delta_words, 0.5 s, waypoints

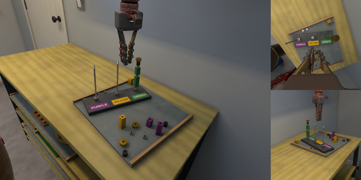R -15 257 624, 0 100 0, 91 0 42, 12. Base. Camera 496, 4 54 84, 100 -8 0

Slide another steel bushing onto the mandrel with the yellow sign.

R left 38 away 31 ccw 4 close 2 B500500500
